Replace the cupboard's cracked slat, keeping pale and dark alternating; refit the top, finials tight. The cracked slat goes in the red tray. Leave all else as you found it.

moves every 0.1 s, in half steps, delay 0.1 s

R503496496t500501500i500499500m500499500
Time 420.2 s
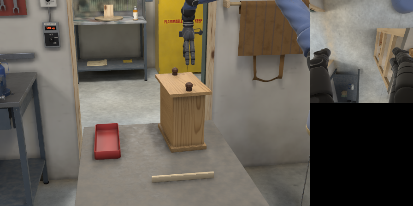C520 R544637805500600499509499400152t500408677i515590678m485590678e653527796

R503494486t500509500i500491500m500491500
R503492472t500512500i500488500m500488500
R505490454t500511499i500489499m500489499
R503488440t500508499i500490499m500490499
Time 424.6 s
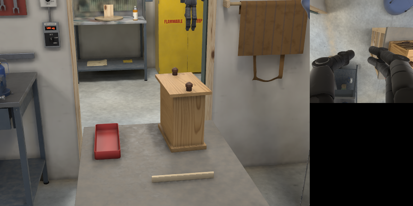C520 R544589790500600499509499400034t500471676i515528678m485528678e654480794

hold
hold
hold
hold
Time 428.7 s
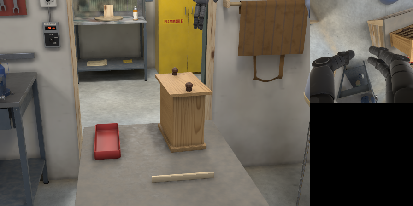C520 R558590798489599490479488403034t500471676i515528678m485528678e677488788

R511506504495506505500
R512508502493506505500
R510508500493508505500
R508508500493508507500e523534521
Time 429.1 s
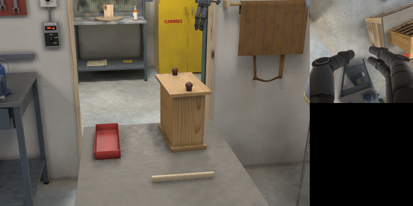C520 R560592799485598487476484404034t500471676i515528678m485528678e683494792

R508510500493506507500e523534519
R507512497493506507500
R505512495493506507500
R503512493491506506500
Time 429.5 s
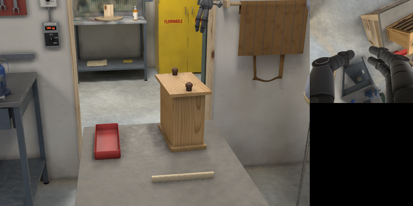C520 R561595799479596482471476407034t500471676i515528678m485528678e689502796

R501514492491508506500
R500514490491506506500
R499514486491506506500
R497514483491506506500
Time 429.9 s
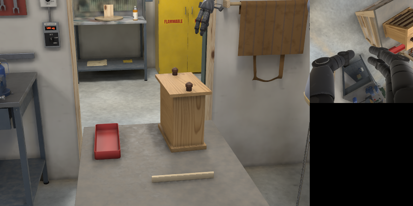C520 R560599797473593476468468411034t500471676i515528678m485528678e694511800

R493514482489506506500
R491512482489504506500
R490514478489504506500
R487514473489504506500e505560519
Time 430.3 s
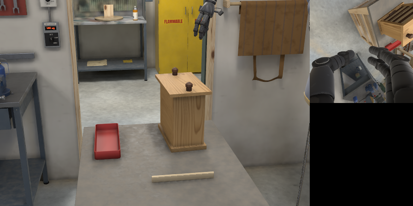C520 R558603794468590470466459415034t500471676i515528678m485528678e697521804

R483514470488504508500e503564519
R481510470488504508500e499558516
R480510466489502506500e495556515
R477510461489502506500e491558515
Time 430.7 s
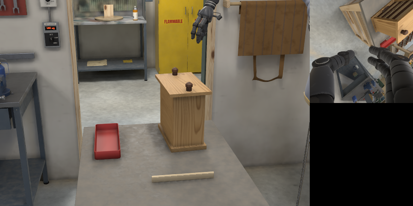C520 R554606788462585463466450420034t500471676i515528678m485528678e698533807

R475506461489502506500e490556512
R473504458489502506500e486556512
R470502454489500506500e484552511
R469500449486500508500e482552509
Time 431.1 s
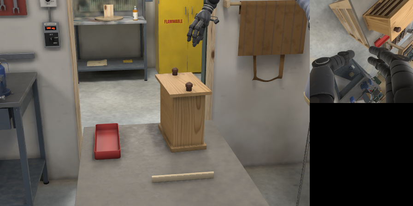C520 R548608779458580456467442425034t500471676i515528678m485528678e695545810

R468500445487500506500e478550508
R466494443489498506500e472546507
R464494440489498506500e468550506
R463490438487498506500e467546504
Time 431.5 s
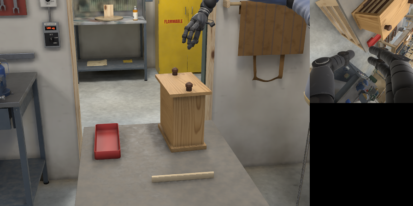C520 R540608768455574449470434431034t500471676i515528678m485528678e690557812

R465492436487498504500
R468492433489498504500
R469490429487498502500e463536501
R471490427488496500500e457530500
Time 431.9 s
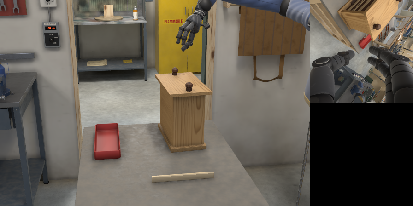C520 R533607756454568443473428436034t500471676i515528678m485528678e681567813

R471492425488496498500e454524497
R473494418487496495500
R475496418487496493500e446528494
R480498421489496492500e450518493
